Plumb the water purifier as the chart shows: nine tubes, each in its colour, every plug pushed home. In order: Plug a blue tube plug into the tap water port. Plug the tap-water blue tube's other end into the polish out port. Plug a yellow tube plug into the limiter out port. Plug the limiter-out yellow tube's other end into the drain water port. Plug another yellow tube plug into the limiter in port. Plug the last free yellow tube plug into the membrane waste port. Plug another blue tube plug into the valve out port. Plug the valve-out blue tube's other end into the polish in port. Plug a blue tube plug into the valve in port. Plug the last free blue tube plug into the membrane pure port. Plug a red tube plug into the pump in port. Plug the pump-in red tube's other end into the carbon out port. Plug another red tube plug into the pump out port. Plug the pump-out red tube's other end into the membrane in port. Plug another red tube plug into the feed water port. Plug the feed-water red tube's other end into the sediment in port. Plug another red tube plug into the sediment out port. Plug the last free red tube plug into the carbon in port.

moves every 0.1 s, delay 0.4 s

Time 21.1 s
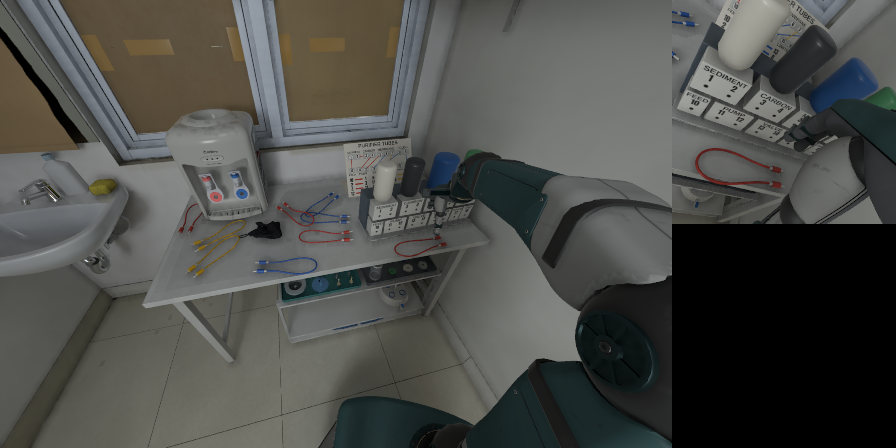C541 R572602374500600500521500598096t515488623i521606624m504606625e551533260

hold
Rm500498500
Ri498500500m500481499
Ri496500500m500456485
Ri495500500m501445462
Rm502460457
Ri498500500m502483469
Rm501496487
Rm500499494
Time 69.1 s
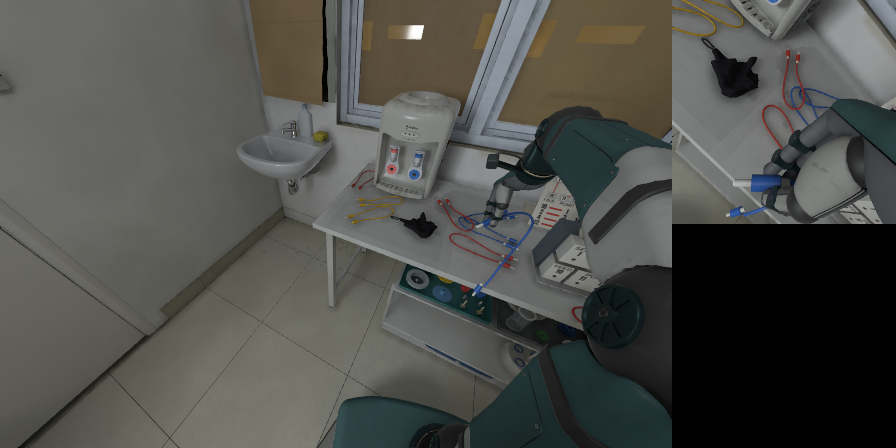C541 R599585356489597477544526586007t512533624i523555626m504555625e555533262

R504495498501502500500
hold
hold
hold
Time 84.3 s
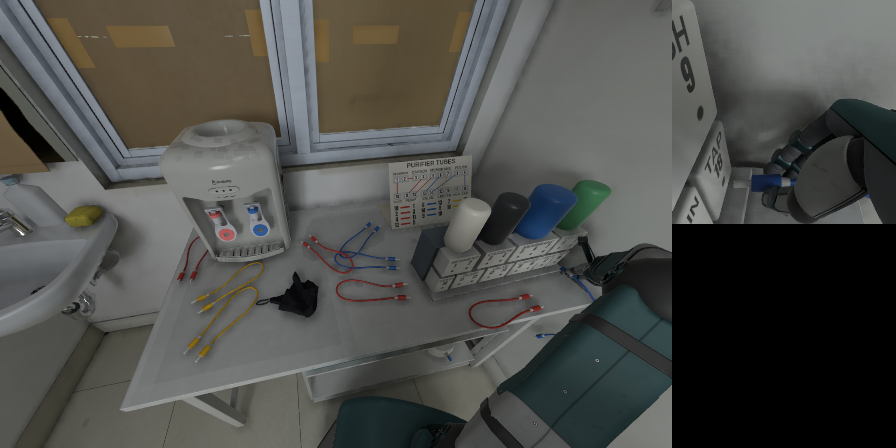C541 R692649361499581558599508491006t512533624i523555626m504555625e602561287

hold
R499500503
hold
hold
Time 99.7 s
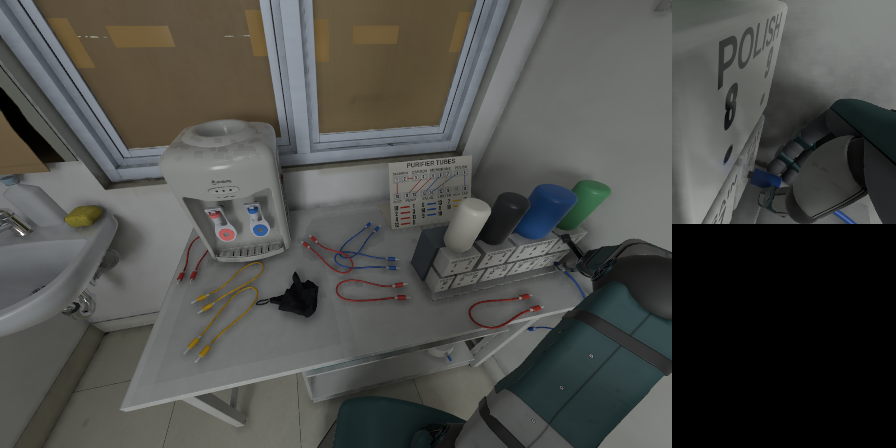C541 R690649366499589546599496511011t515531625i521558625m504556626e601562289

hold
R499500501t501511497i499492497m500497498
R498499502t501517494i499488495m500495497
Rt502520493i499486494m501494497
R497500501t503522491i499484493m501493497
R497500503500499500500t503524491i499482493
R497500506t503525490m500492497
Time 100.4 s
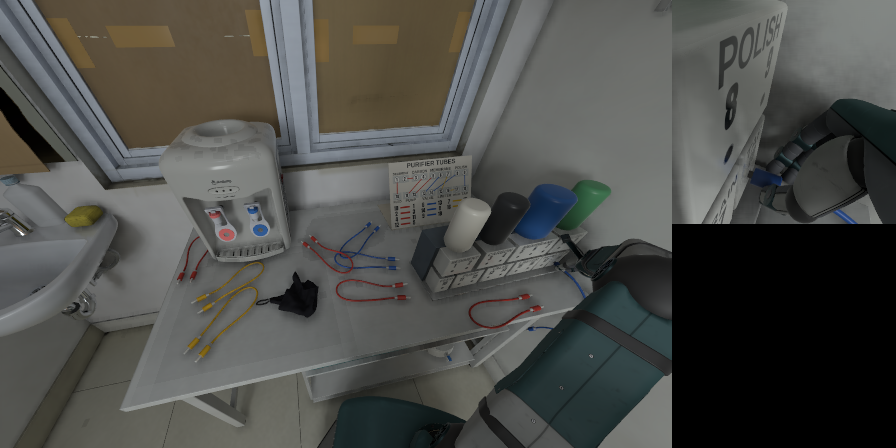C541 R690649366498589546599496511009t515533624i521558626m504557625e601562289

R497500508i499481492
R497500509500499500500
R497500508t504525490m501491496
R496500507
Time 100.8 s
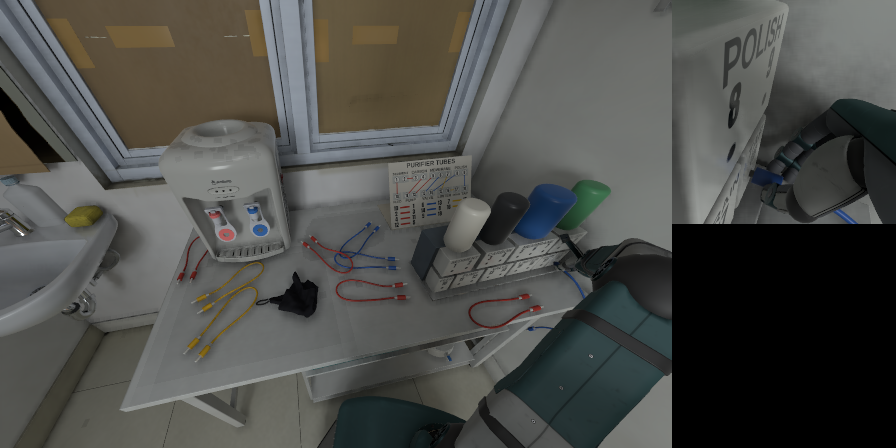C541 R690649366498589546599496512007t515535624i521558626m504557625e601562289

hold
hold
R498501501
R500500497500500500500
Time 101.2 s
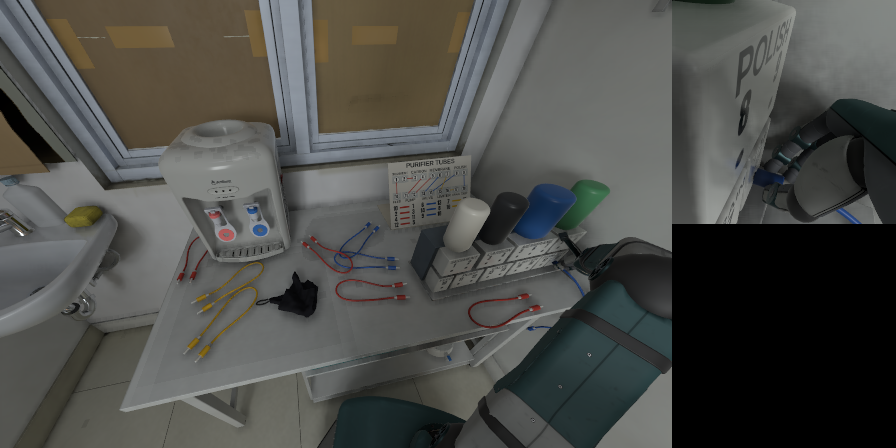C541 R689649367498589546599496512007t513536624i524557626m504557625e601562290

R500500497
R499500499500500500500
R499500499
R500500499
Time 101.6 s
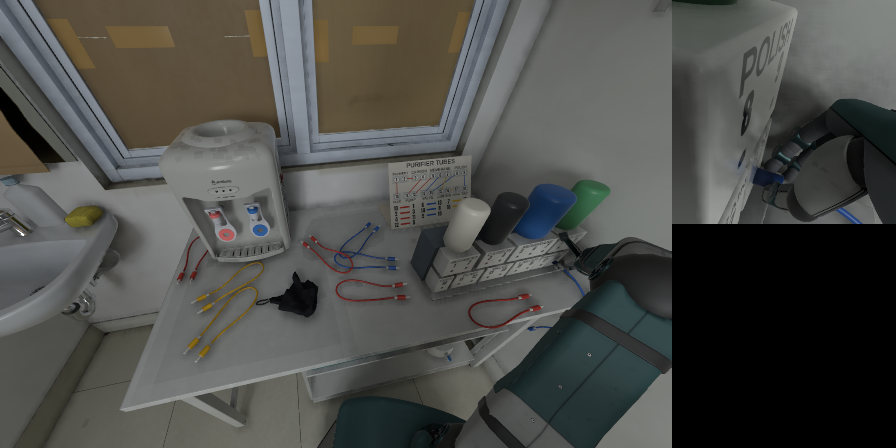C541 R690649367498589546599496512007t514536624i524558626m504557625e601562290

R500500500 B500500500
hold
hold
hold
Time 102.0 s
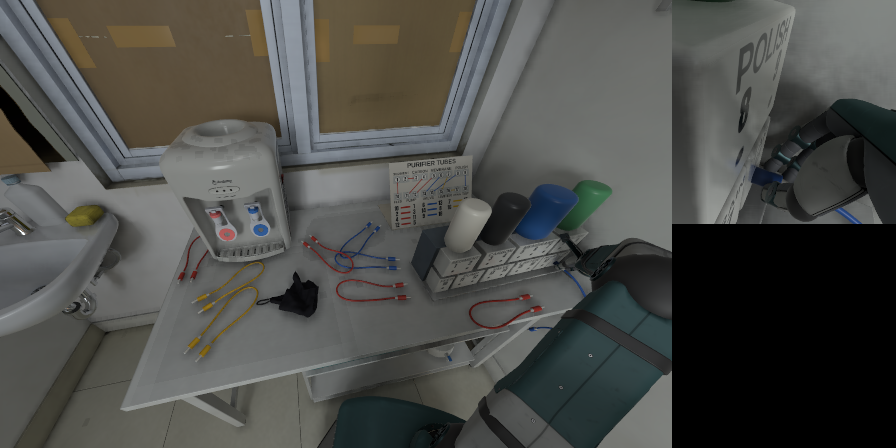C542 R690649366498589546599496512007t515536624i524557626m504557625e601562289

R500500499i495481492m500491496
R500499498t502520492i496484494m500493497
R499492496t501505498i499498498m500503499
R500486492500500499500t501497500i501503499m501505500
R500483478502501493500t500488500i500511499m500511499
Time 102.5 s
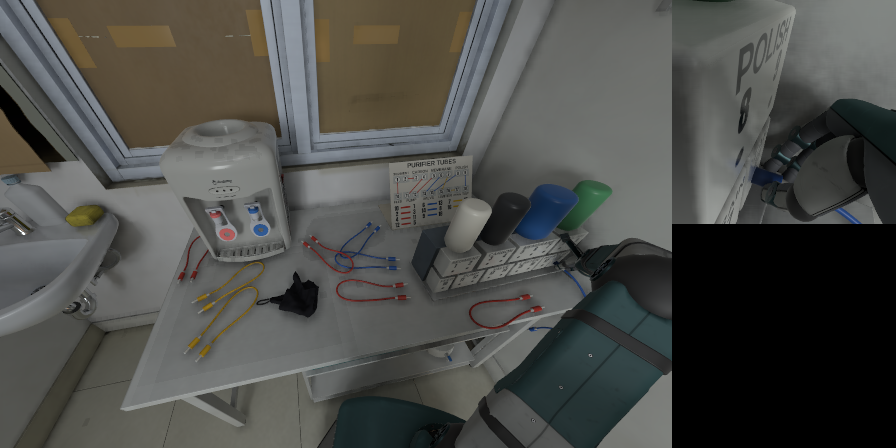C541 R690649366498589546599496512007t515536624i524557626m504557625e601562289

R500487464504501486500i500513501m500511500
R501495453504501480500i500508500m500507500
R502502447504501476500t500497500
R502506443503503474500
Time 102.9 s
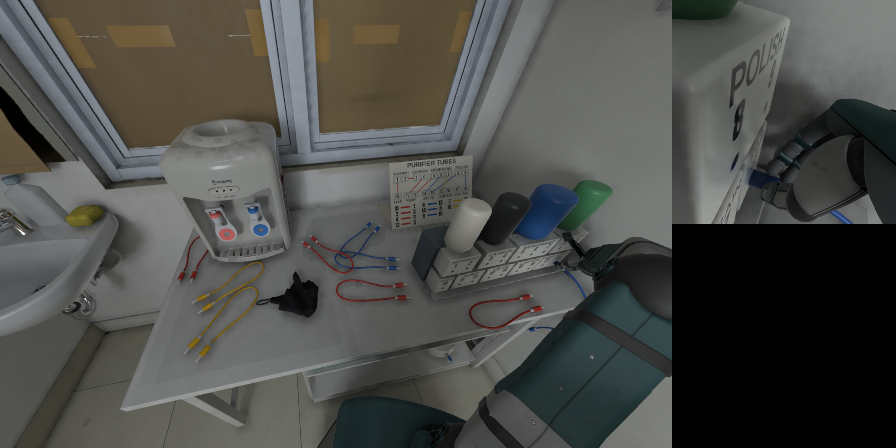C542 R690646365499589546599495512007t515537623i521557625m504560625e600560288

R502508442502504473500
R503509442501505473500
R503509442500507473500
R503509442499508472500
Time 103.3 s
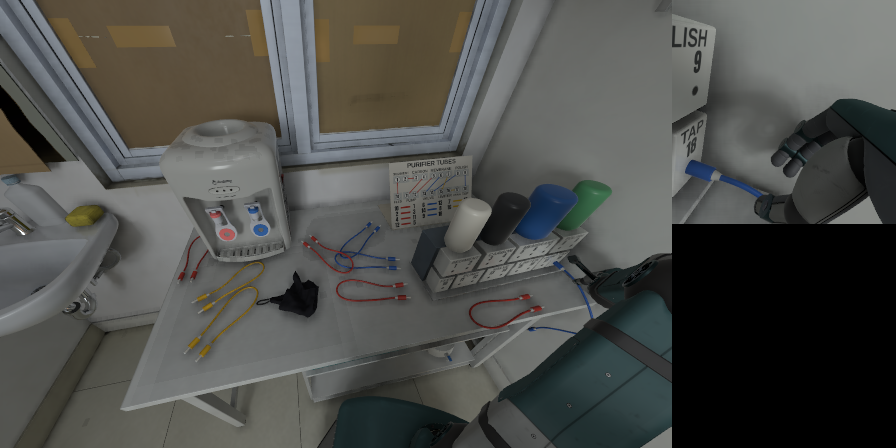C541 R691643346524583551594468509030t515524624i521569625m504569625e596552279

R503509443498509472500
R504510443497511472500
R504512444495512472500
R502519451489513474500
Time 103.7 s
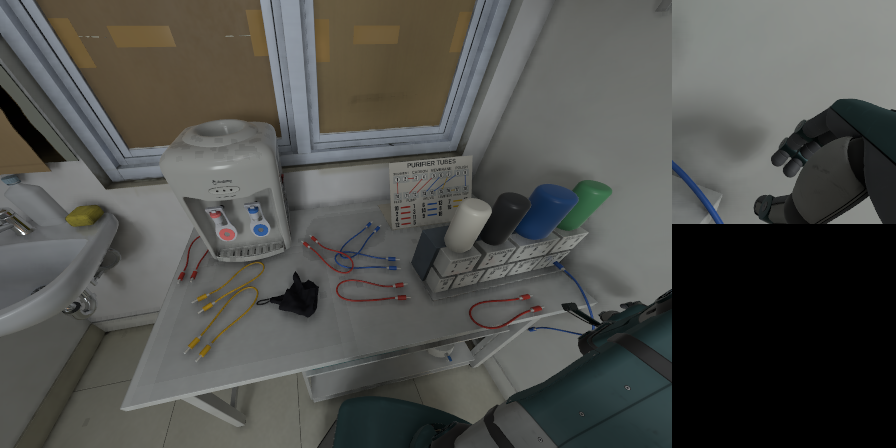C541 R693645322557566549574433502031t515524624i521570625m504569625e602555274

R498527464483513479500
R493535493477508491500
R489540519473503502500
R487540534471499508500
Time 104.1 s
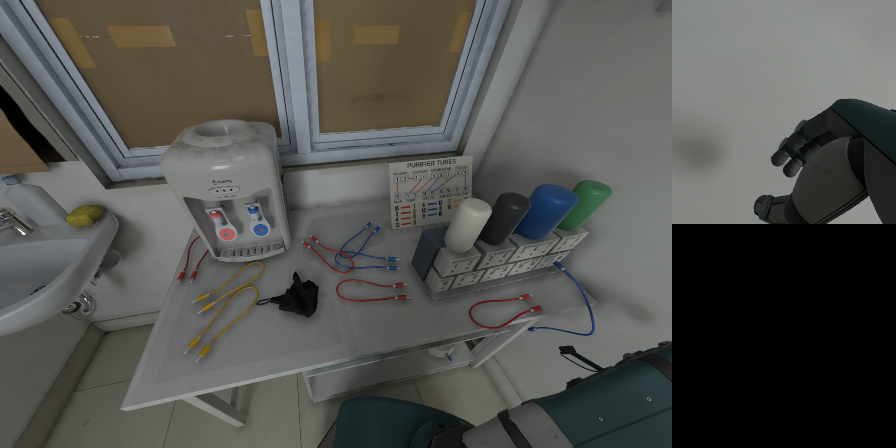C541 R695648297585538535542409498031t515524624i521570625m504569625e616569269

R486540539471496510500
R485539541471494510500
R484539541470493509500
R484539541470491507500
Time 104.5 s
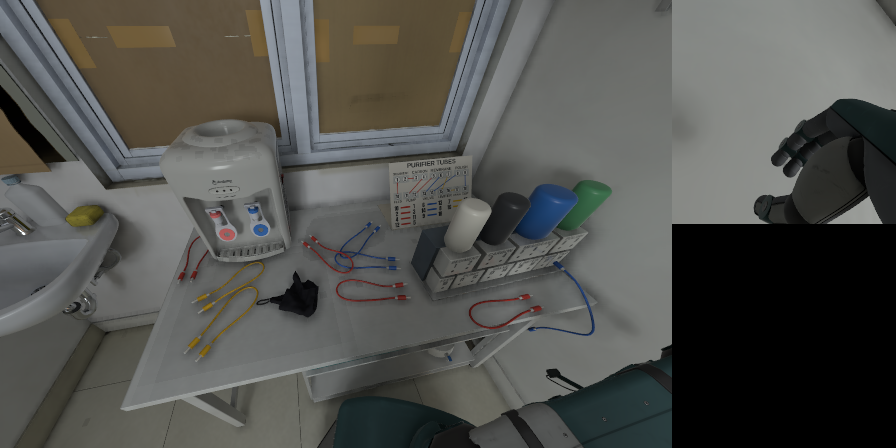C541 R692661292594532514528407524031t515524624i521570625m504569625e624582271

R485538540471490506500
R487532534476490505500
R490523526482492504500
R494512514490495502500
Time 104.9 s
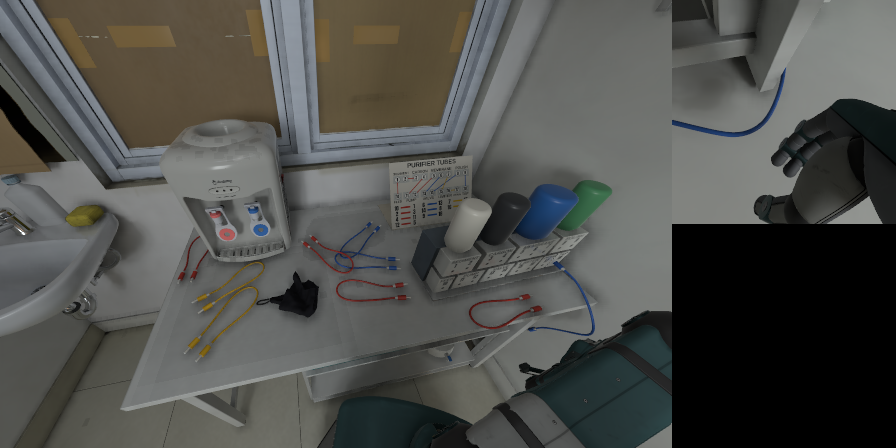C541 R686679308588547502536431563031t515524624i521570625m504569625e621584281

R497504506
hold
hold
hold
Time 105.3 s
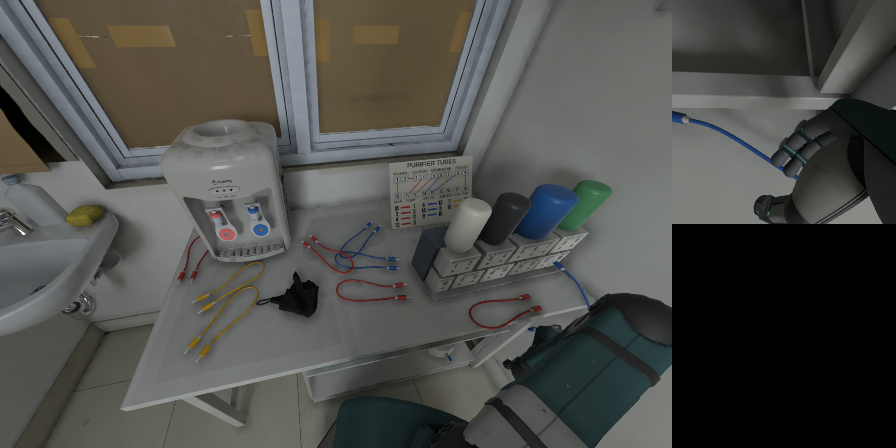C541 R681693322585553496529461587031t515524624i521570625m504569625e618586290

hold
R505500505
R512500511
R519500516500499501500
R522500519
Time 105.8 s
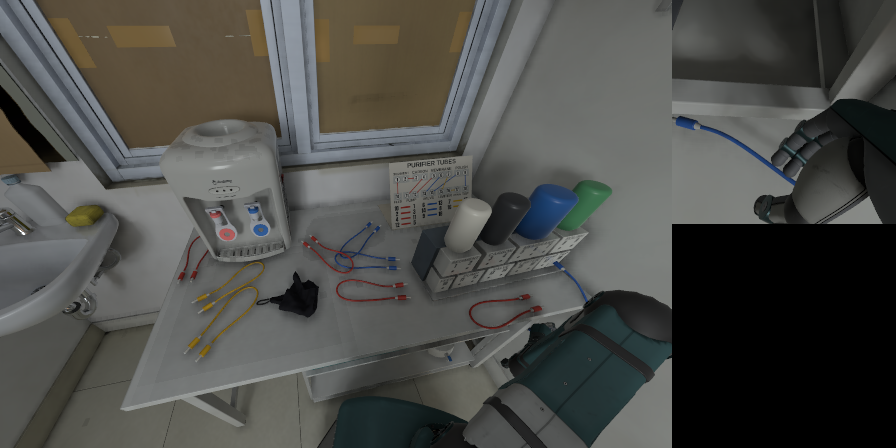C541 R681694323585553496528463589031t515524624i521570625m504569625e618586291

R524501518
R523503513
R521506505500501500500
R517508500500501499500
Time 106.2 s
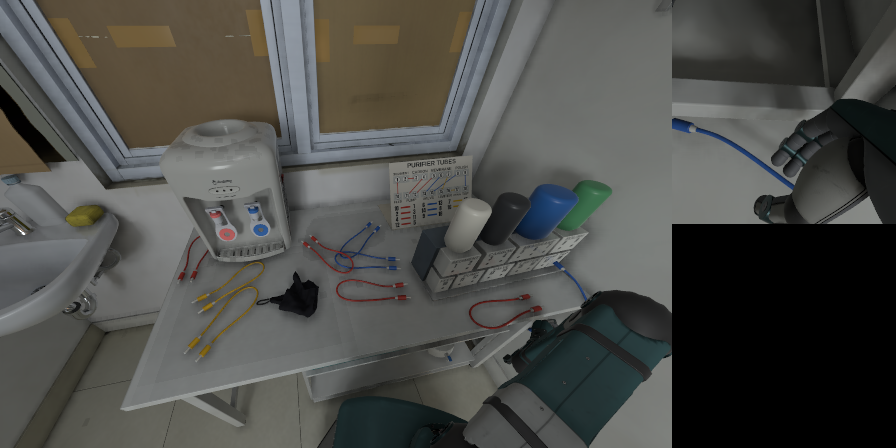C541 R685694327584554496527464589031t515524624i521570625m504569625e618588291

R510513498499501499500
R505516499499500499500
R501517500498500499500
R498519500498499499500
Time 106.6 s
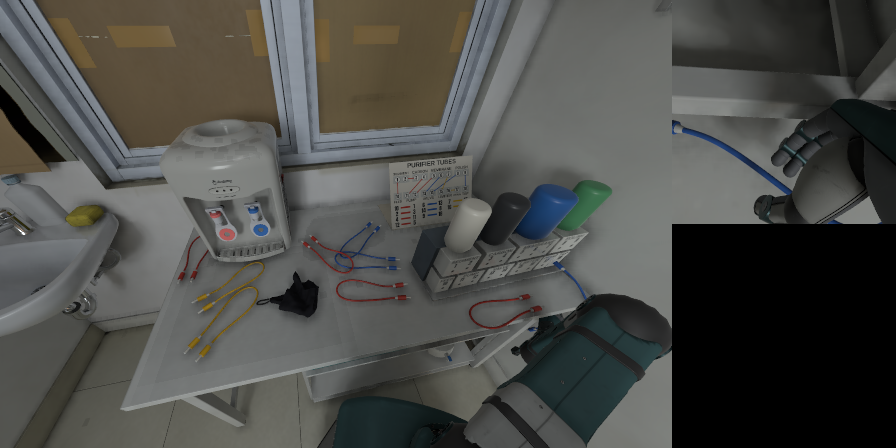C541 R696696332584554496528464589031t515524624i521570625m504569625e619592292

R497519500498499499500
R497519500498499499500
R497518500498499498500
R497518501498499498500
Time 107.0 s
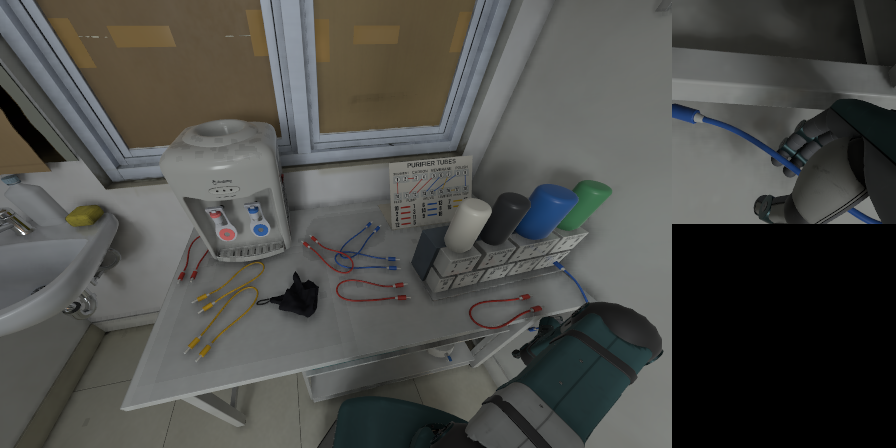C541 R698702332585552494528465589031t515524624i521570625m504569625e621599292

R498519501498499499500
R497519500498499499500
R497515500498499499500
R498510501
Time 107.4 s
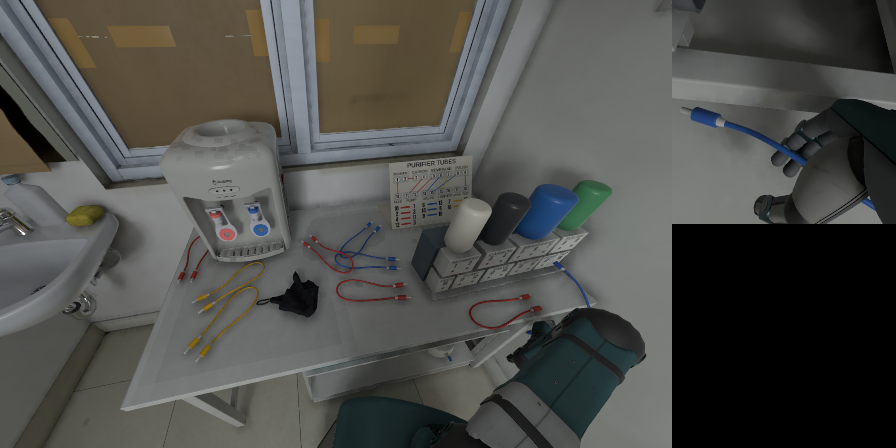C541 R697710332586551494526467591031t515524624i521570625m504569625e622606293

R499505501
hold
R500500500
hold
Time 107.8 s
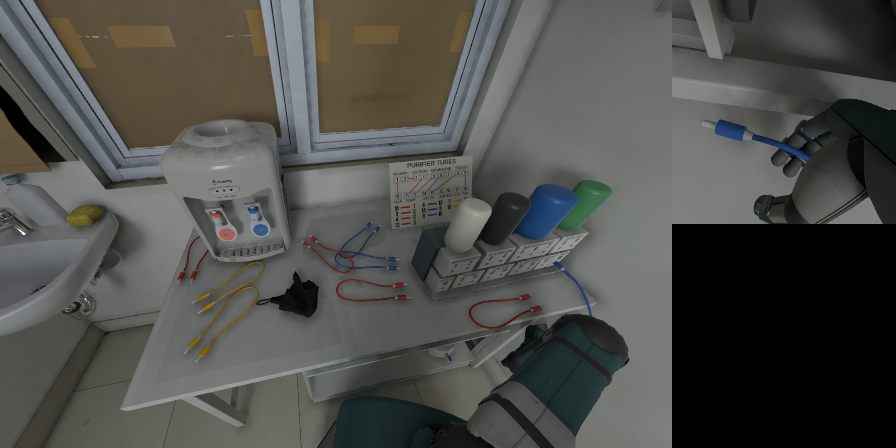C541 R696718332587549493524470592031t515524624i521570625m504569625e622613294

R500501500
R499502500499500500500
R497504499498499500500
R495506499496499500500
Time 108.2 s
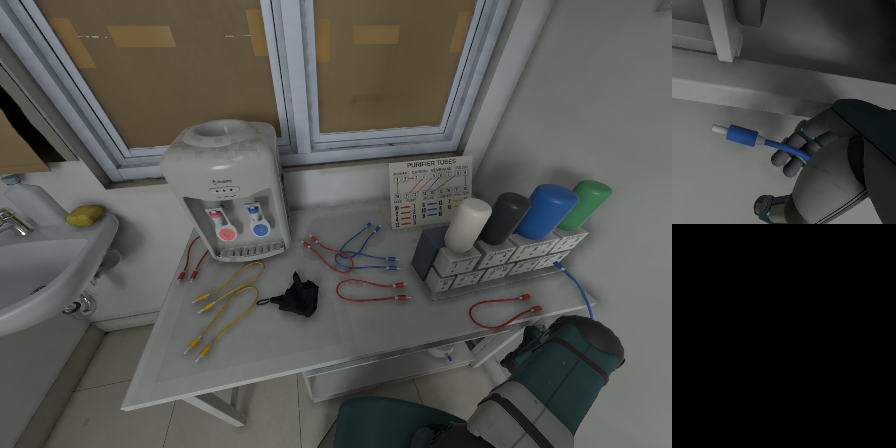C541 R696719332587549493524470592031t515524624i521570625m504569625e622615294

R495508499496499500500
R495509499496499501500
R494509499496499501500
R494508499496499500500
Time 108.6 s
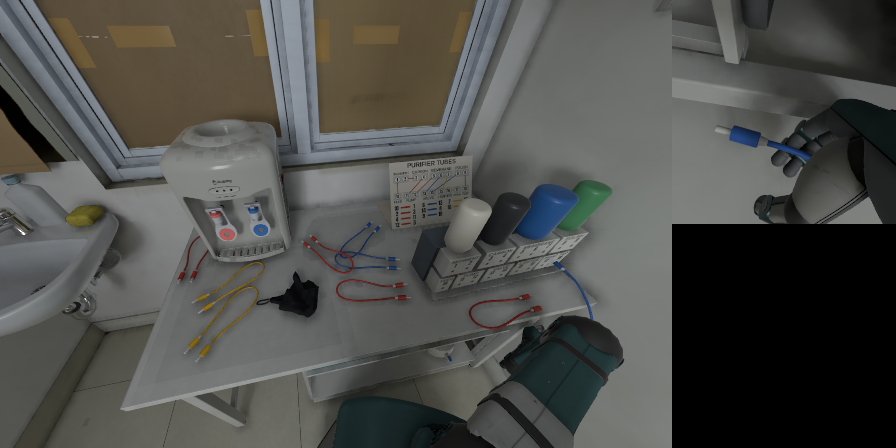C541 R695721332587549493524472593031t515524624i521570625m504569625e622615294

R494508499496499500500
R495507499496499501500
R497506500497499501500
R498503500
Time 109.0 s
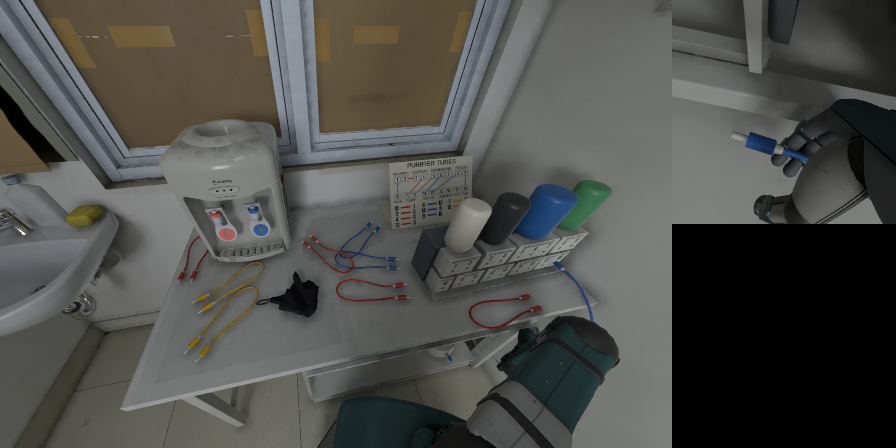C541 R693724331587549491522478595031t515524624i521570625m504569625e622617294

hold
hold
hold
Rt500505500i500497500m500496500
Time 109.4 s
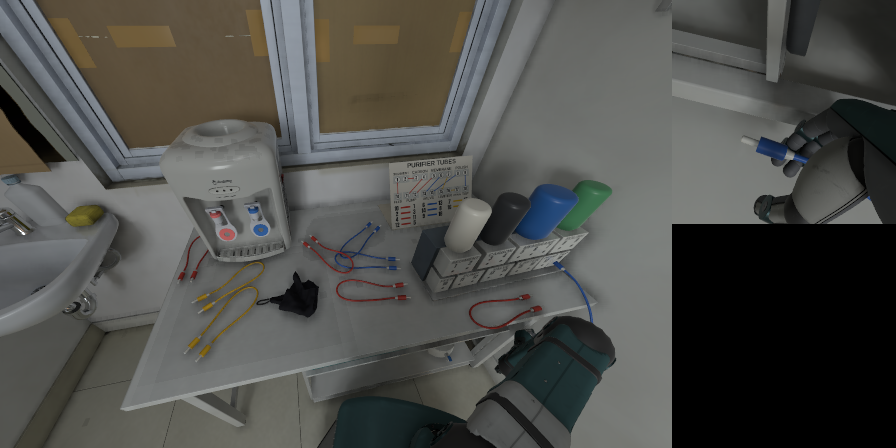C541 R691727331587549490520483596031t515524624i521570625m504569625e622618295

hold
Ri500497500m500496500
Rt500503500i500497500m500496500
Rt500503500i500497500m500496500
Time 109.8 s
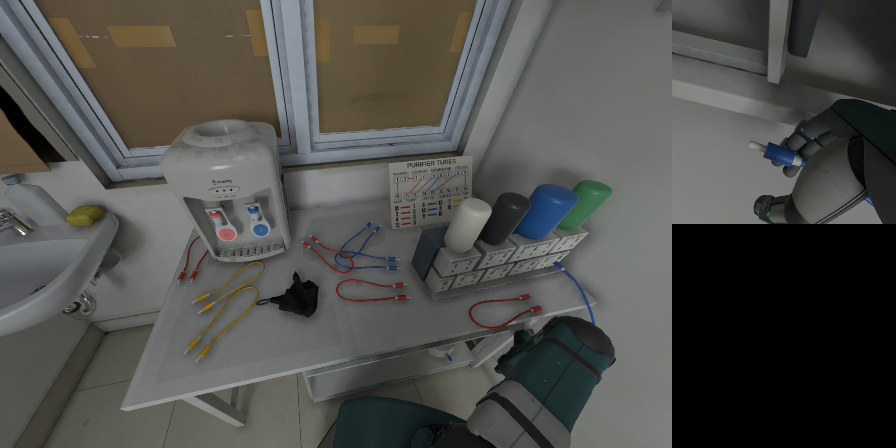C541 R691727331587549490520483596031t515524624i521569625m504569625e622618295

Rt500503500i500497500
Ri500497500
Rt500504499m500499500
Rt500501500i500498500
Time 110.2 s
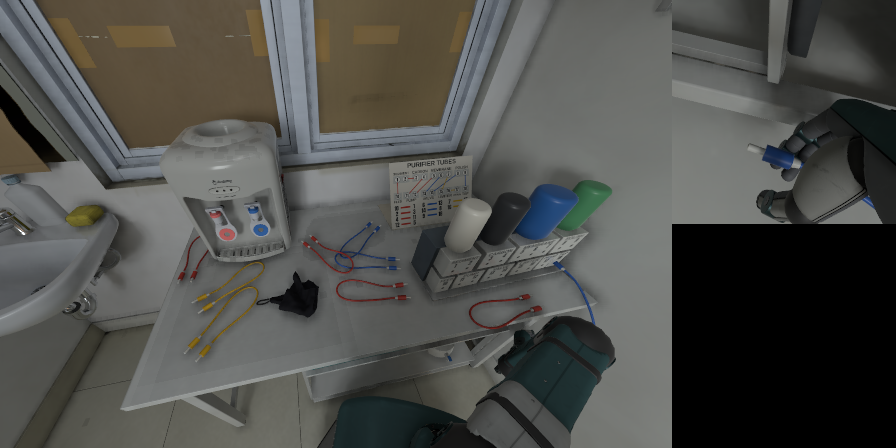C541 R691727331587549490520483596020t515529624i521565625m504564625e622618295

Rt501507498i499496499m500498499
Rt500498500i500501500m500501500
R498499500500500501500t500505499i500496499m500498500
R495499500500500502500t501511497i500493498m500496499
R492498500500500503500t501515495i499490497m500494498
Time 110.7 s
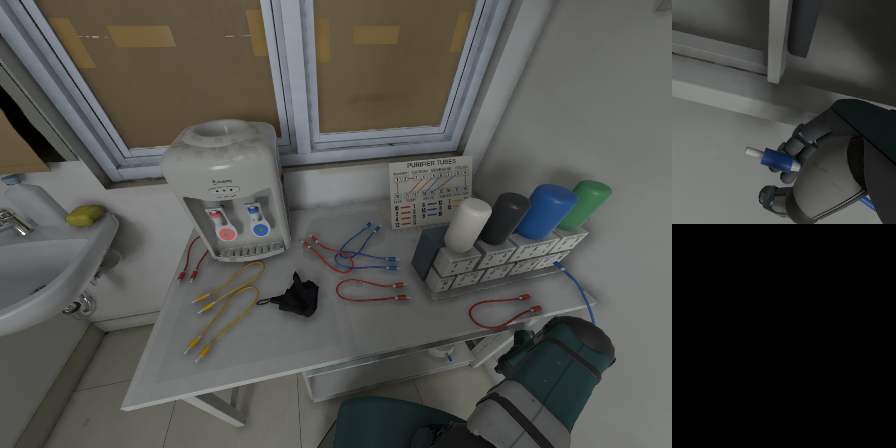C541 R691727331587549490520483596014t515533624i521562625m504561625e622618295

R491498500500500504500t499494502i500504502m500502501
R490497501500500504500
R490497502500500504500
R490497502500500505500t500495501
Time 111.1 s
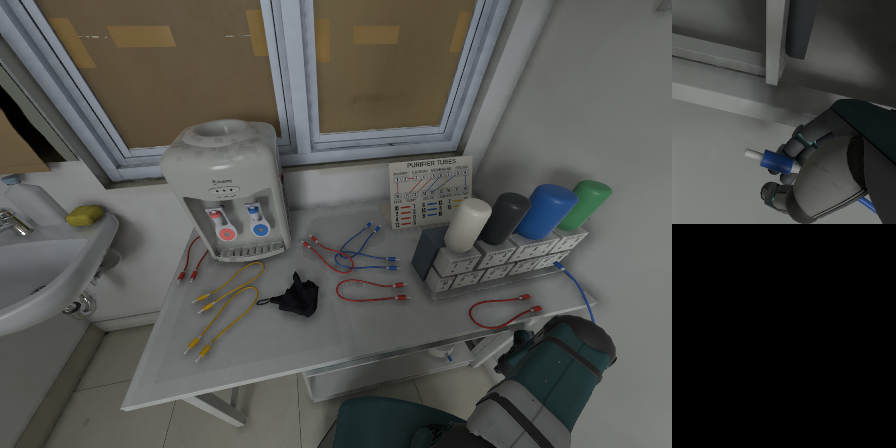C541 R690727331586550491521483596005t516539622i521557624m504559625e622617295

R490496503500500505500
R489496505500499504500
R489496506500499504500
R490496505500499504500
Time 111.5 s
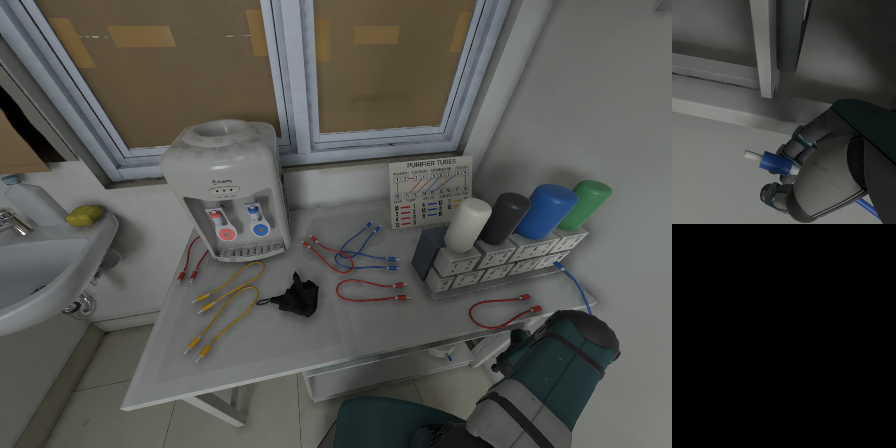C541 R686726331583555491521484596012t515534624i521561626m504561625e621613296

R490496506500499504500
R489496506500499504500
R490496506500499504500
R492496505500499503500
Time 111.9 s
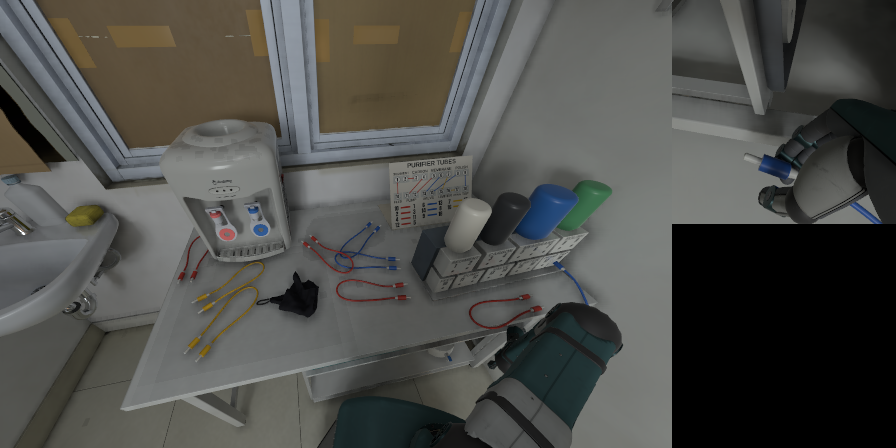C541 R681725333579561492521485597014t515532624i521561626m504561625e619608298

R494497504500499502500
hold
R499500501
hold
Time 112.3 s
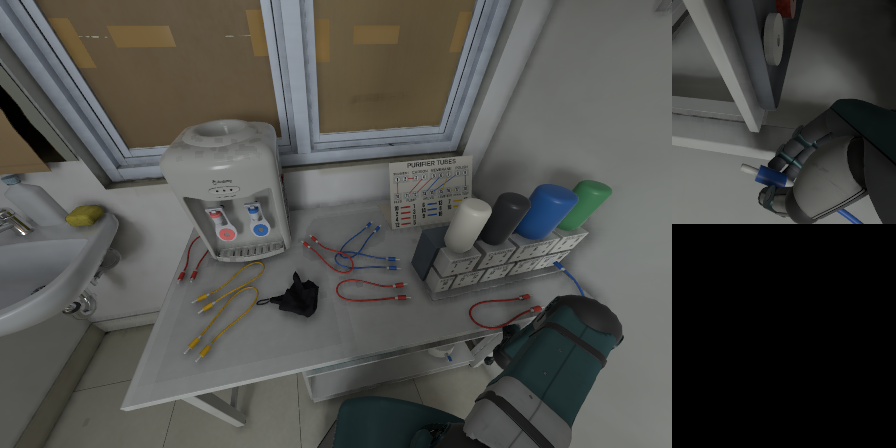C541 R677723336576565493521487597014t515532624i521561626m504561625e618604299

hold
Rt500505500i500494500m500495500
hold
Rt500500501m500494499
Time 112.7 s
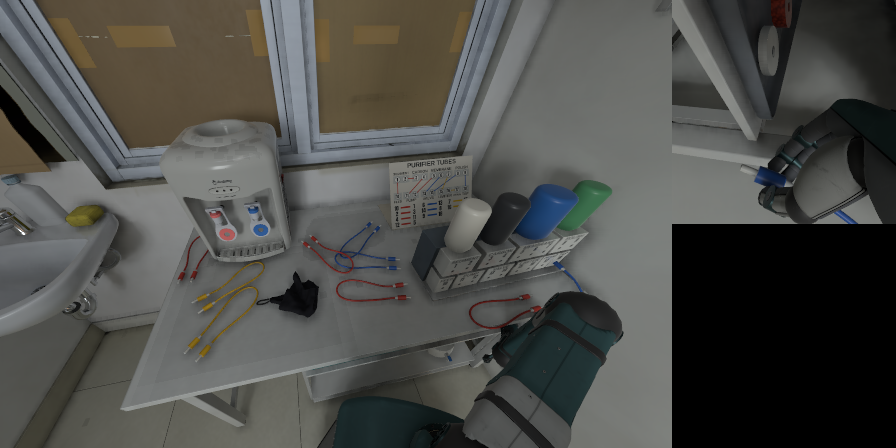C541 R675723337575566493520487597014t515532624i521561626m504561625e617602300

Rt501504499i500496498m500499499
Rt501509497i500495498
Rt501511496m500500499
Rt501511497i499493498m500497499
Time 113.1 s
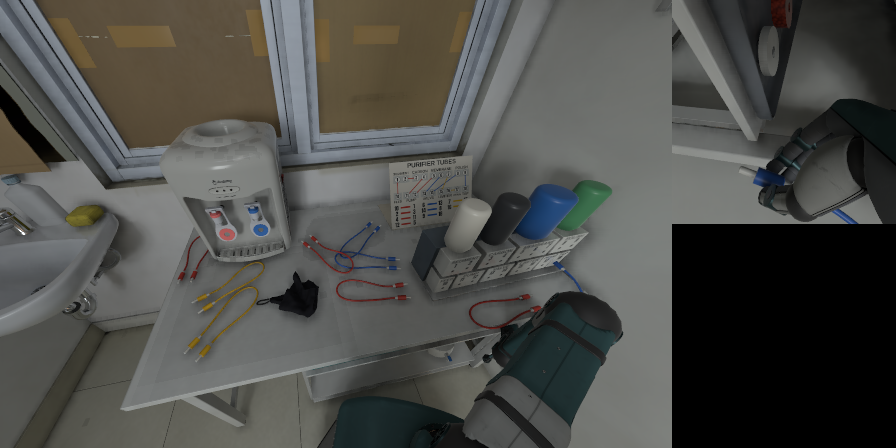C541 R675723337575566493520487597011t515533625i521559627m504558626e617602300

hold
Rt501509498
hold
hold
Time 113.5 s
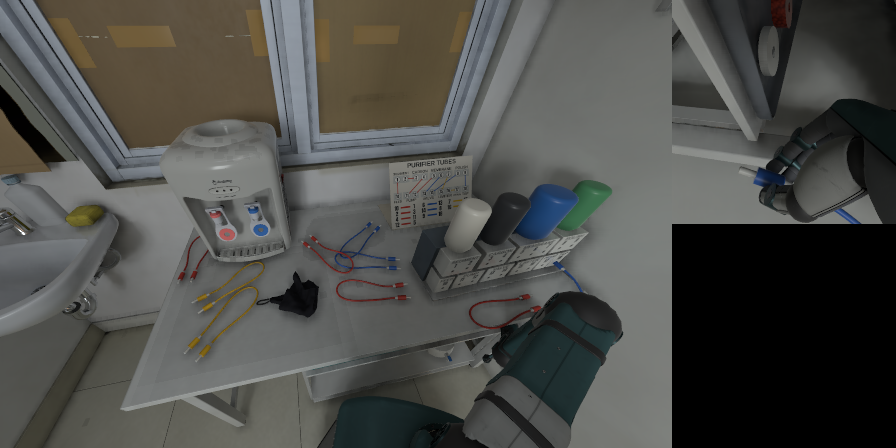C541 R675723337575566493520487597010t515534624i522558626m504558625e617602300

R500495494500501500500t502514495i500490496m500496498
R500489486500502500500t502517494i499488496m500495498
R501483479500504500500t502518494
R502479475500505501500
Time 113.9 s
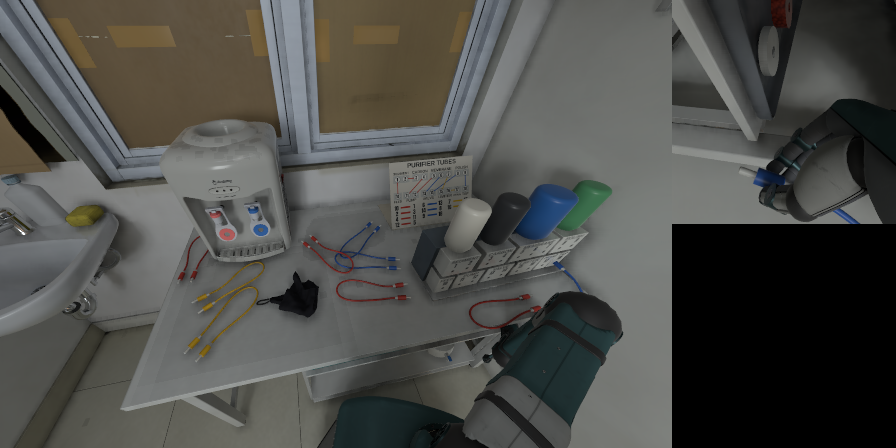C541 R675723337575566493520487597010t515534625i521558626m504558625e617602300

R503474473500505502500i499487495
R503468474501506503500
R503462477502507506500
R504457480502508508500
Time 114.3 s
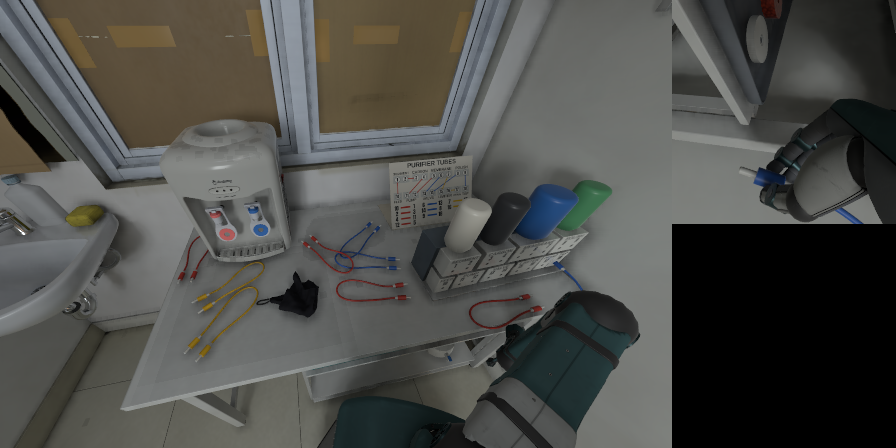C541 R675717330574567490524487596008t515534624i521558626m504557625e617598297

R505452484503508510500
R505448487504509512500
R505445491505510514500
R505445494505510515500
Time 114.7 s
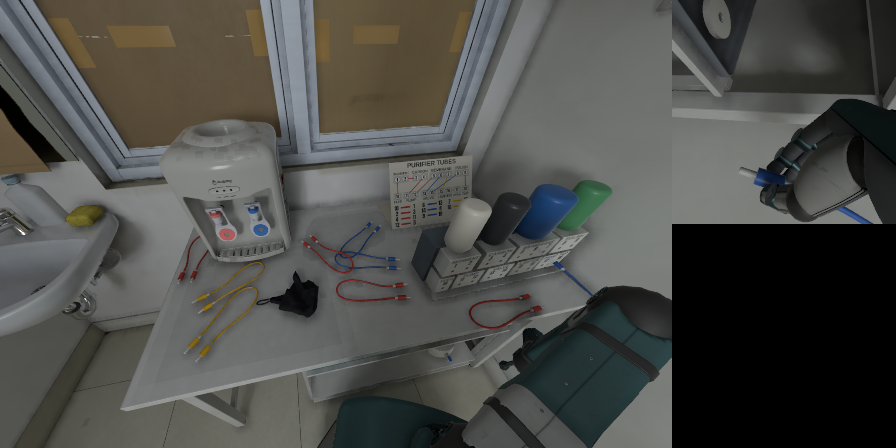C541 R675703320568572485534487593008t514534624i520558626m504557625e616583290

R506445496505511515500
R507444499505511515500
R507444502504511515500
R507445504504512515500
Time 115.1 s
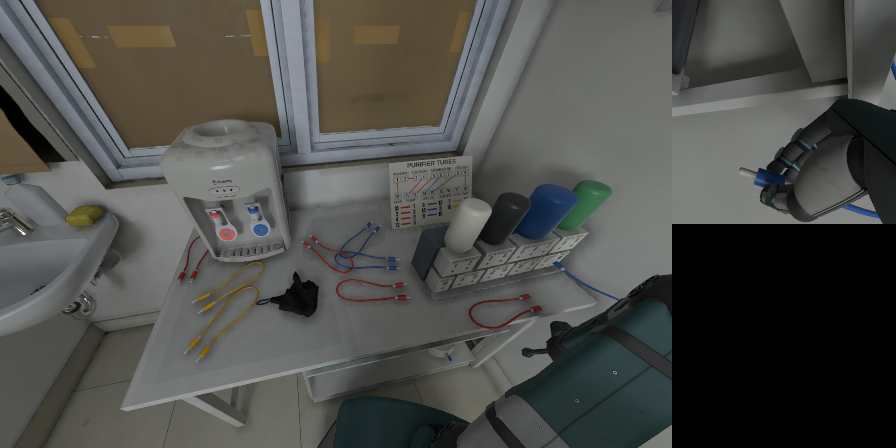C541 R677681316552584482548489587008t514534624i520558626m504557625e606561281

R507445505504513515500
R508445507505514516500
R508446509506517517500
R508450512508521517500
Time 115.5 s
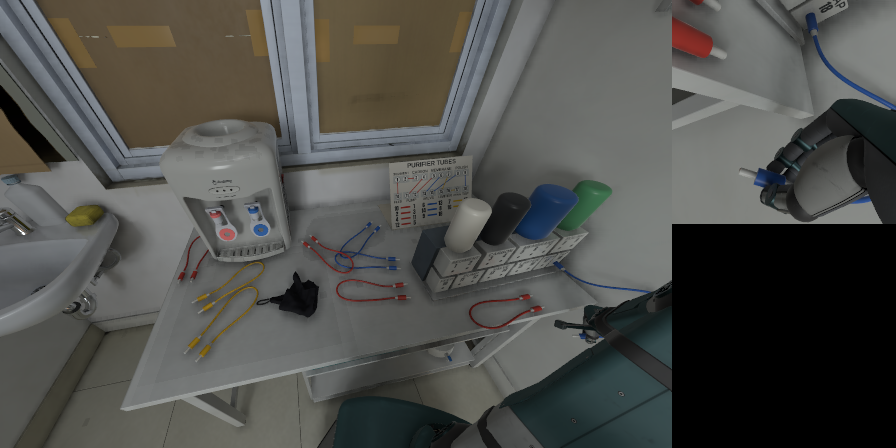C541 R678657316529594482564495577008t514534624i520558626m504557625e593547273

R507458517510525516500m501494497
R506468520512528516500
R505480523513530514500
R505488526514531511500
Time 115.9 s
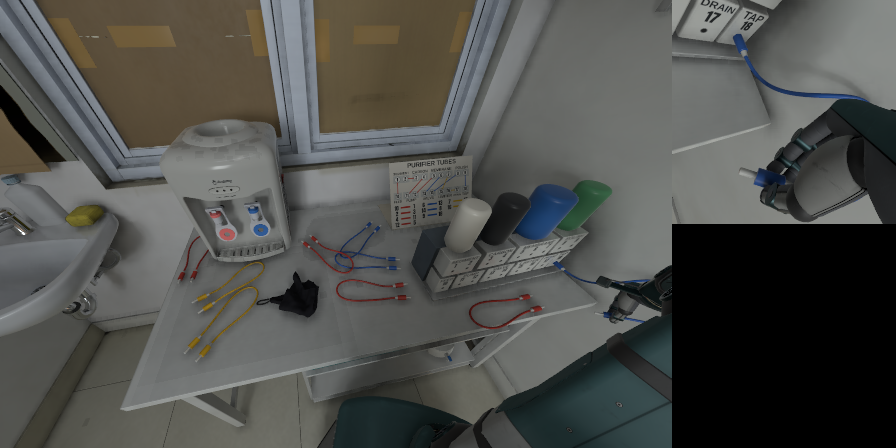C541 R680634319502599487580507560008t514534624i520558626m504557625e587543269

R509493531516528507500
R514497537517524501500
R518504538515512494500
R519509536511501488500
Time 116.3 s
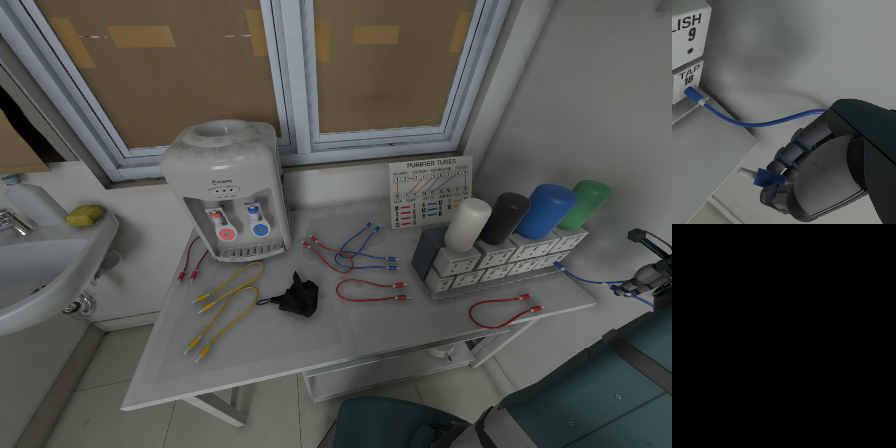C541 R682622329479597509595518524008t514534624i520558626m504557625e590546272

R514513532507497489500
R507515526503496494500
R502512520
R501509514500498499500
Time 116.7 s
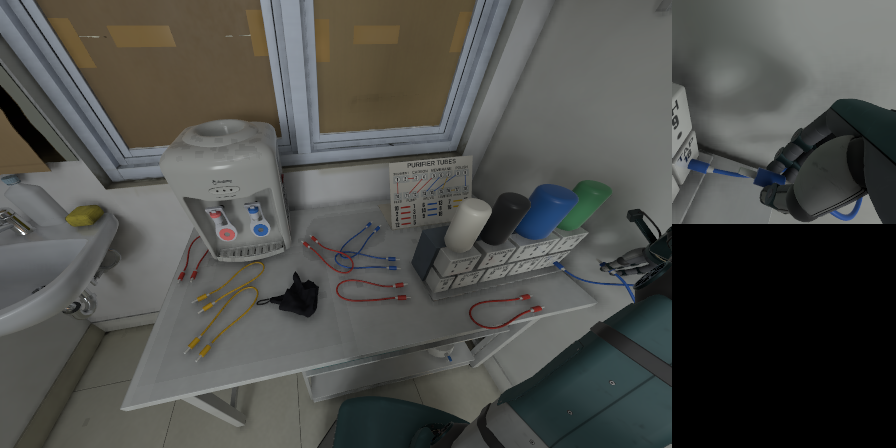C541 R689622345486592535599514502008t514534624i520558626m504557625e593550277

R500505507
hold
hold
hold
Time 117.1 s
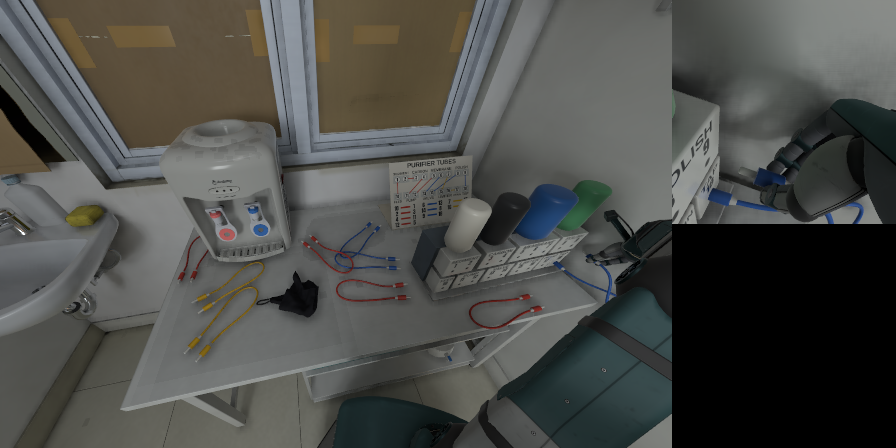C541 R692627356491592539599507507008t514534624i520558626m504557625e597554282

R500500503499500501500
R499500506498500503500
R499501508498500504500
R499500508498500504500
R499500507498500504500
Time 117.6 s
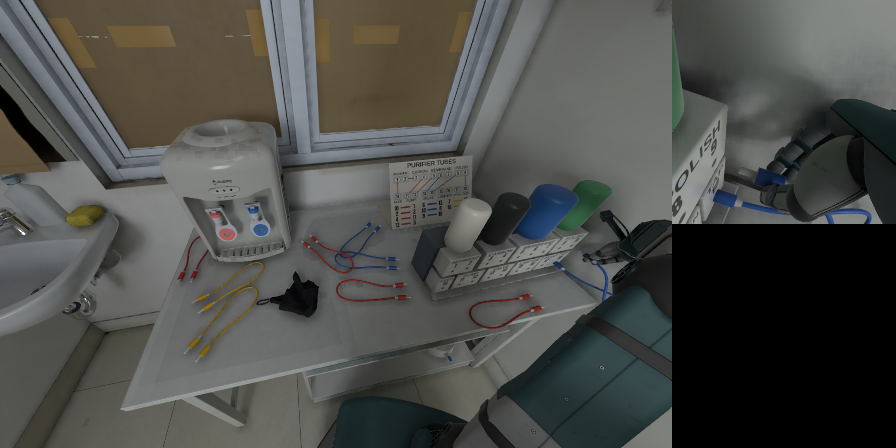C541 R692628357491592539599507508008t514534624i520558626m504557625e597555283

R499500507498500504500
R499500506
R499500505
R499500504500499500500
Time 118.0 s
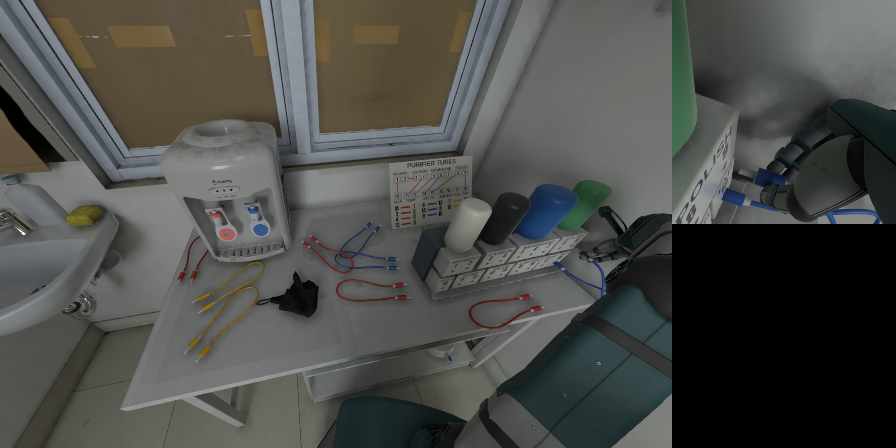C541 R691628360486592536599512508008t514534624i520558626m504557625e599558286

R499500505
hold
hold
hold
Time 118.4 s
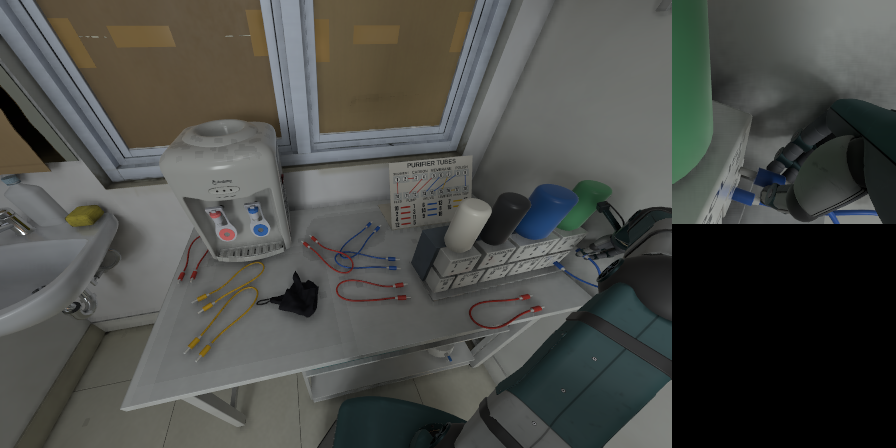C541 R690628363482592535598516508008t514534624i520558626m504557625e601561287

hold
R499499501t503520493i500485494m500493497
R498499502500499500500t504526489i499482492m500491496
R496499506t504527489i499481492
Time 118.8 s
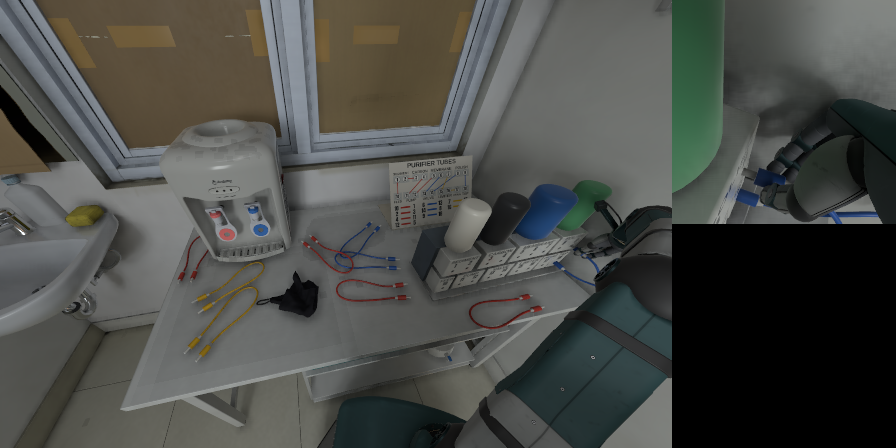C541 R690628364482592535598516508008t514534624i520558626m504557625e601561288

R495499509500498500500
R496500510
R497500509
R496499509500499500500
